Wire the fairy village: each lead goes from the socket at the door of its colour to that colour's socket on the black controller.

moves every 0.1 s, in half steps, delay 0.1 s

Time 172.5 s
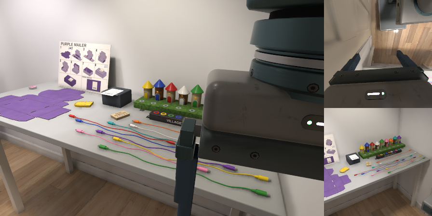C523 R517541273501600499403501525110e447450231

hold
B505500501
B518500503
B535500506
B548500509
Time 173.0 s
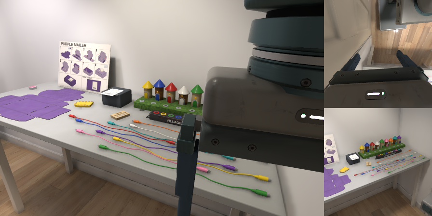C523 R519541279501600500403501525110e448450237

B555501510
B553501510
B545500508
B529500503
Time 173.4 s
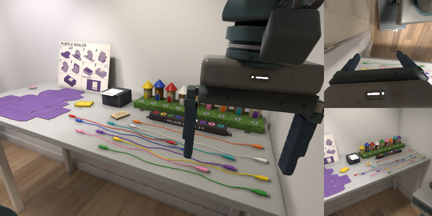C523 R523541304501600499402501522110e453450258

hold
hold
hold
hold
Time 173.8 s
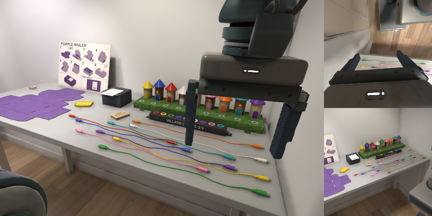C523 R523541304501600499402501522110e454450261

hold
hold
R492508527500502500460
R482518557496508500460
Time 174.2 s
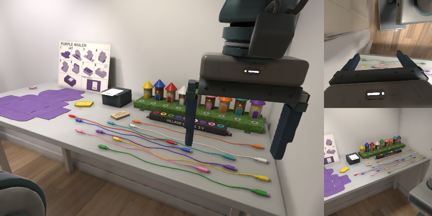C523 R523542306501600499403501522098e454449262

R472528590488520504460
R465534607483534506460
R462536616479548511464
R459536617475554514500
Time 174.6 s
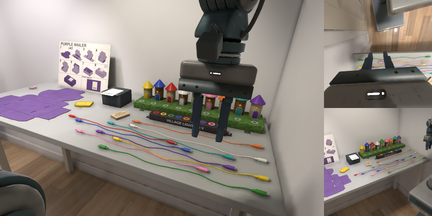C523 R515549329494599487412500547022e459449282

R458536615476558517500
R457536616478558519500
R457536616479558520500
R457536618482556523500
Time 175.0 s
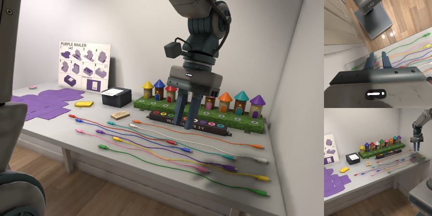C523 R507556353474594478437501577022e464457311

R456536620484558524500
R456534620487558527500
R457536623489558528500
R457536623493558529500
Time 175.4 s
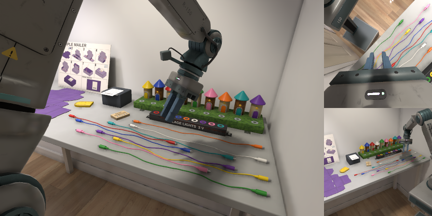C523 R499563374453587483467501594022e469470332

R457536623496560528500e524564565
R459536623499560530500e522560555
R458538625502560529500
R460540626504558529500
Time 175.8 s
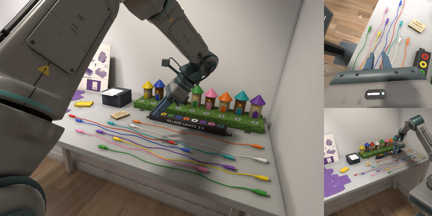C523 R490571399434575504506501600022e474482344

R460546626505552526500
R460552622507542520500
R465554598506526511500
R472550568505514504500
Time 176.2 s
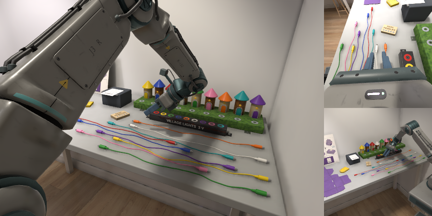C523 R481582422428565525534501594022e476494352

R484532535
R494512515
R501500503
hold
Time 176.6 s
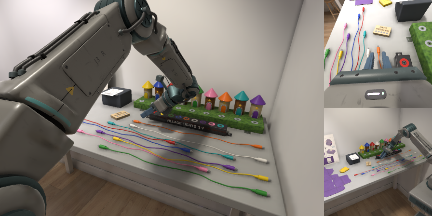C523 R479586427429564528536500593022e476498354

hold
R485510505500498500500
R472522513500494500500
R459536518
R461540517503496499500
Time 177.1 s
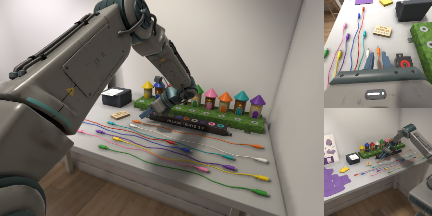C523 R475590429428564526533500594022e475500356

R472538511
R488530504
R496518500
R498506499500500500478
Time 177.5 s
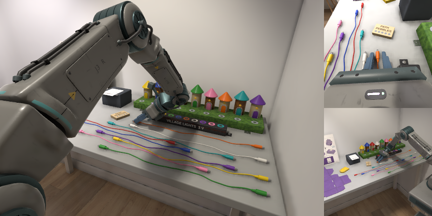C523 R471596431428564526533499594022e474504358

hold
hold
hold
R502498501
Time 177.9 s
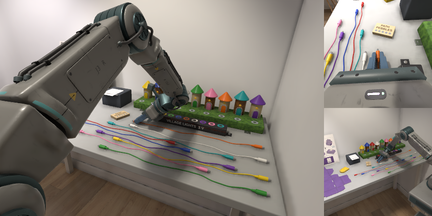C523 R471596430428564526533499595010e474504358

R504476500e491486496
R510448497500500496500
R521432491495494481500
R534436485487488463500
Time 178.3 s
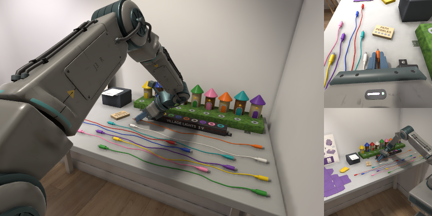C523 R472589430429566525533498595010e471498356

R545448483483484449500
R550462481485484445500
R557472479487482444500
R563478481488482442500
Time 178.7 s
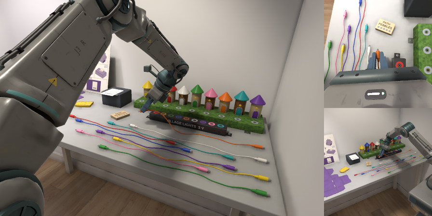C523 R481580426454588511522499597010e462491353

R567482483489482440500
R568486483491484441500e438498500
R572488485493484440500
R572492487495484440500
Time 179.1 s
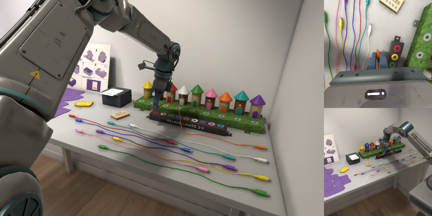C523 R495575423491600502510499599010e450490353

R573492489497482441500
R575492495498482439500
R575492501500484440500
R574494509501484441500
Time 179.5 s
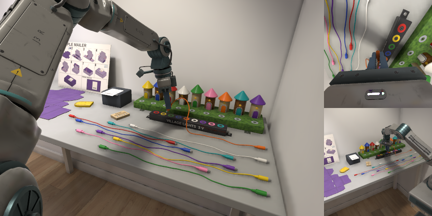C523 R509573422531595501498500600010e439492353

R575506522504484444500
R572520536504486450500
R551542535503492469500
R527554523
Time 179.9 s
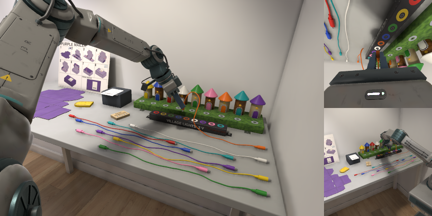C523 R523574427562578507488500599010e433503359

R510542508
R503520503
hold
hold
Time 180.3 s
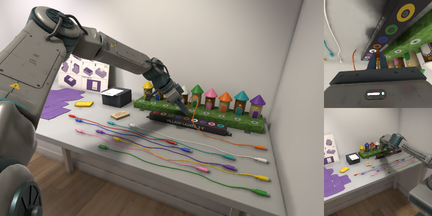C523 R525581429564576508487500599010e433507361

hold
R501506498498500499500
R501510498
R501514498
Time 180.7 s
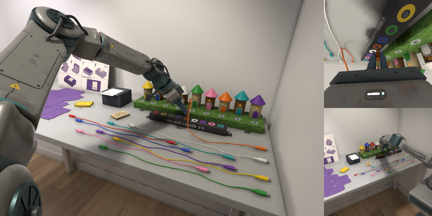C523 R525582429564576508487501599010e433508361

R500516500
R498520499
R498528499
R498538499
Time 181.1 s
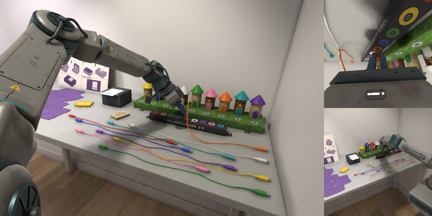C523 R525584429565576508487500599010e433509362

R498542499
R498542499
R498530499
R498516499
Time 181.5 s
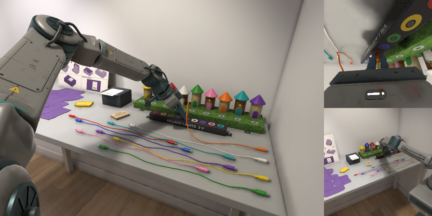C523 R525586429566575509487500599010e432511362

R500506500
hold
R500504500
hold
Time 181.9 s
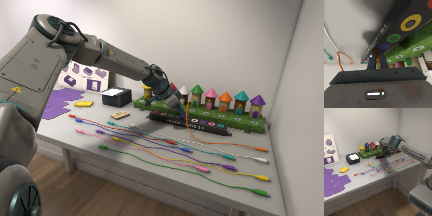C523 R525586429565576508487501599010e433511362

hold
R500502500
R500498500
hold
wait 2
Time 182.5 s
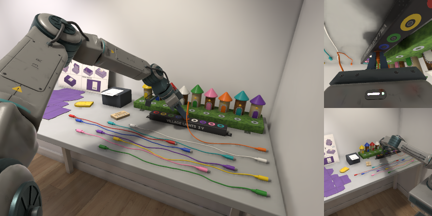C523 R525586429564576508487501599010e433510362

R500498500500500500512
hold
hold
hold
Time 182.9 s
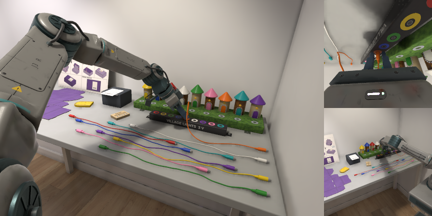C523 R525586429564576508487501599022e433510362

R496498499
R482480495
R469458490499498502500
R469440475499486508500
R482440459496474516500
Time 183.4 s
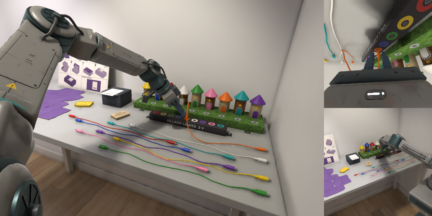C523 R520579427562577510484501599022e430503358

R501458453493460523500
R516482459491452529500
R524498466489446530500
R525500469485446528500e619440453
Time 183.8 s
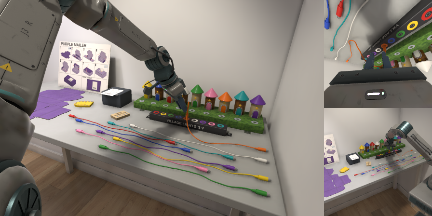C523 R522574418543588521454501589022e447481346

R522500470483446528500e609464463
R523500468479446526500
R526502465478446524500
R527502463474446522500
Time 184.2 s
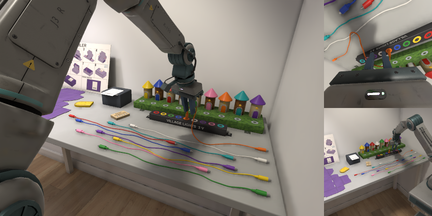C523 R527574411518596519425501566022e467476340

R527504463473446520500
R530504462472446517500
R530506460472446513500
R532504461469446509500
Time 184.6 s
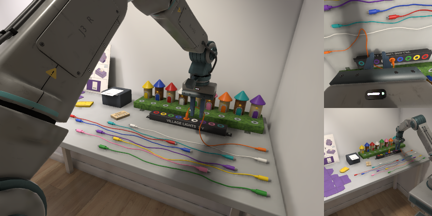C523 R534575402501600501404501529022e479481340

R532504461467446507500
R537504461466446504500
R537504461467446502500
R538506461467448498500
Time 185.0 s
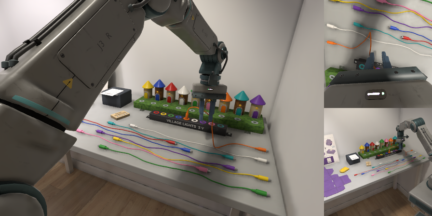C523 R540576396501598480400501497022e486488344

R540506462468448494500
R540506462469448492500
R542504465470446489500
R543506465469446486500
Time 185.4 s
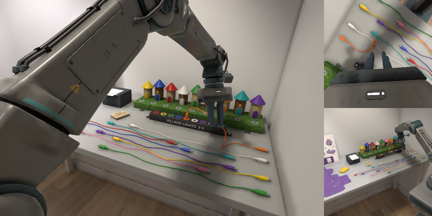C523 R548577388516591462408500461022e486492347

R543508467470446482500
R544508470473446481500
R545508472476446478500
R545510472477446476500
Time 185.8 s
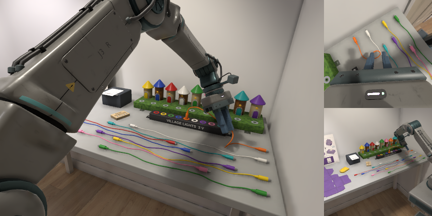C523 R557578382543579457429500430022e481491348

R550516470480448473500e455492511
R553522469484450475500
R553534469488464480500
R547544473494478489500
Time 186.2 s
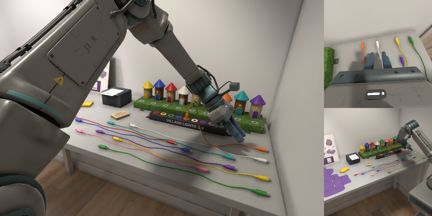C523 R567582376567565466455499410022e474491351

R532534482
R514514491
hold
hold
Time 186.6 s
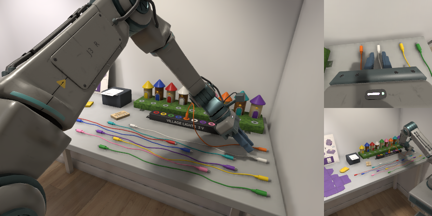C523 R571587373570564468459499409022e475494352

hold
hold
R514508492501502498500
R530518484501504498500
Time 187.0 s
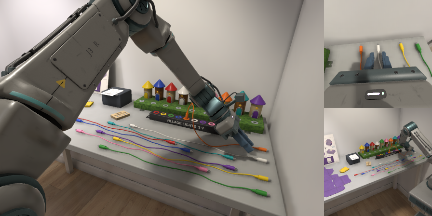C523 R572587373570564468459499409022e475494352

R541528477
R540530479500502500500
R527528485
R514522492
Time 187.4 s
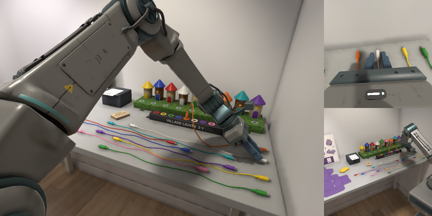C523 R579593369570563466457499410022e481499353

R503512497
R502504501501500498478
hold
hold
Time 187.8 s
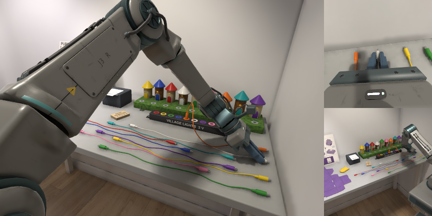C523 R580594369570563466457500410010e481500354

hold
R500496500
R497474501
R492444503501502503500
R480418512508510514500
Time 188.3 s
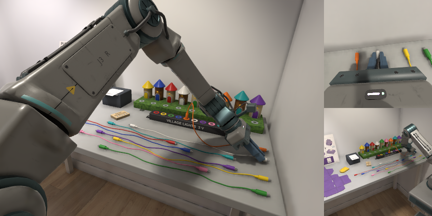C523 R579589369570563466457500410010e480497352

R466408521515518527500
R454418530524524539500
R443434536528528545500
R438452545531530546500
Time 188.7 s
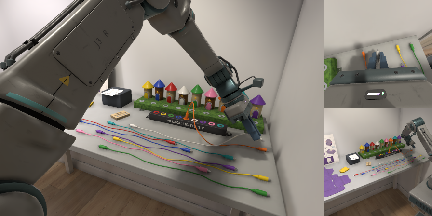C523 R571574374548581468443501418010e486484340

R433460551532532545500
R430466554535532542500
R428472560538532540500
R428478564541530537500
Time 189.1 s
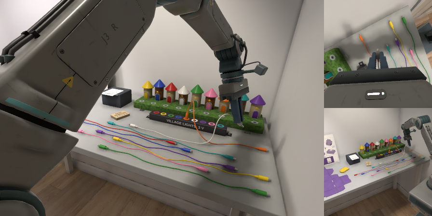C523 R558567385517597482427501432010e491480333

R429482567544530536500
R430484570545532532500
R433486573546532531500
R438488577548532527500
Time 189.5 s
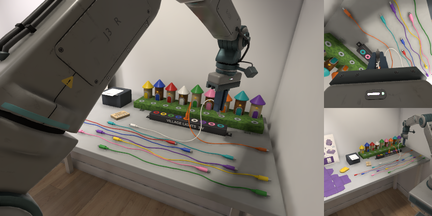C523 R542563400493598516413501452010e493477328

R445490582550532526500
R456496586552532522500
R467510586550530519500
R483544577546528515500
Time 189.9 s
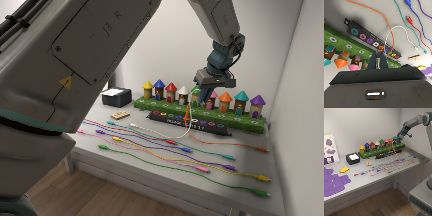C523 R535563415486588546405502469010e495475323

R496578561539522511500
R503590537523514507500e552546509
R502578516e536540512
R499546504
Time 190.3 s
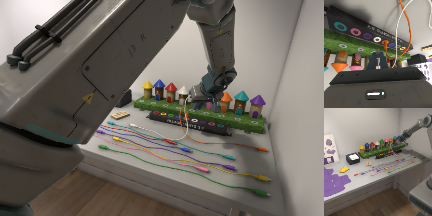C523 R534578424487577563402501479010e505482324

R500522500
hold
hold
hold
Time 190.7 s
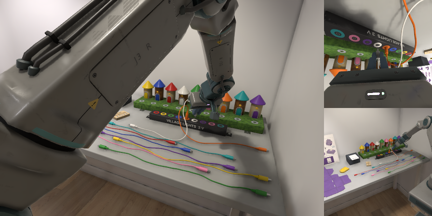C523 R534581424487577562402501479010e506484325

hold
hold
R498510499
R497518501
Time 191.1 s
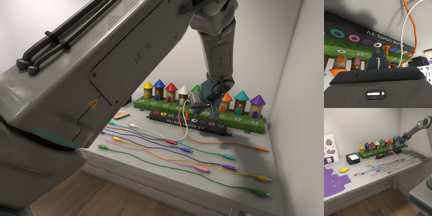C523 R534581424487577562402501479010e506484325

R499522502
R500518500
R501520498
R501522498
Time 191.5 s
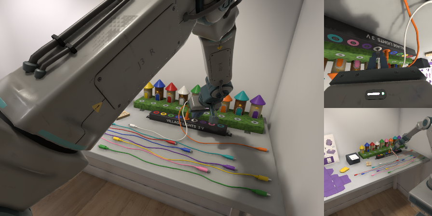C523 R534585424488577563402501479010e508486325

R501530498
R501534498
R501532498
R501524498
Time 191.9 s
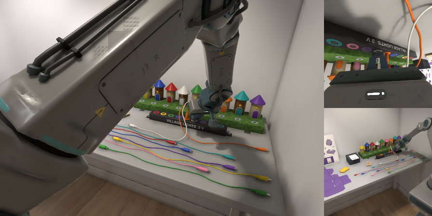C523 R534587424487575564402502479010e510488324

R500512500
R500500500
R499496502
hold
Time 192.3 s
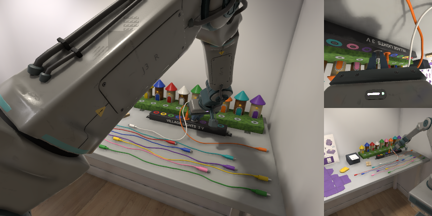C523 R534587424487577563402501479010e509487325

hold
hold
R500496500
R500500500500500500500
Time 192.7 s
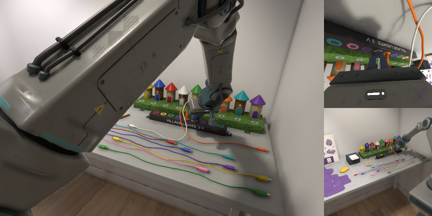C523 R534587424487577562402501479010e508487326

hold
hold
hold
R500500500500500500512
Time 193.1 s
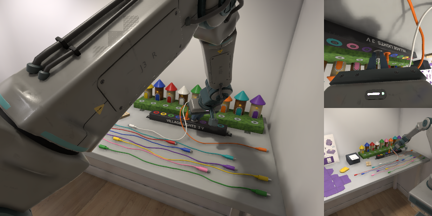C523 R534587424487577562402501479010e508487326

hold
hold
hold
R500496496
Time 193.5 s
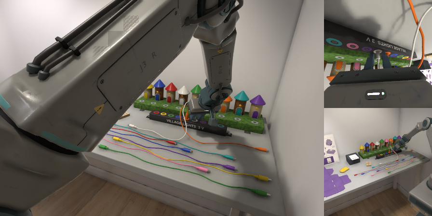C523 R534587424487577562402501479022e508487326

R503478480
R506456462498498499500
R509446443487490495500
R507450436471482491500
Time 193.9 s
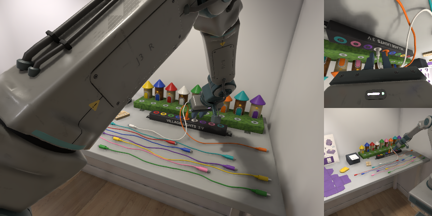C523 R536579416487581557403502475022e505481321

R504466439456474487500
R503480443448470484500
R502492445446468479500
R503498443447468475500
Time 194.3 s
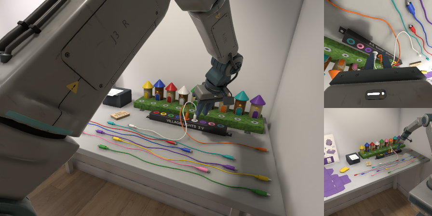C523 R536575406488595529409501458022e495477327

R503502443449466472500
R504506444449466470500
R507508447453466467500
R507508447453468465500
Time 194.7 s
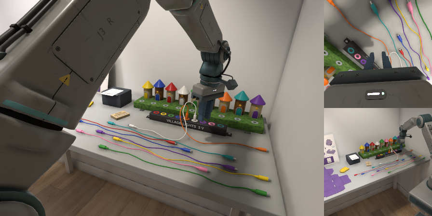C523 R537575393508599491423501436022e486478334

R509510448457468462500
R512512451458466458500
R515516454461466457500
R516516459464466454500
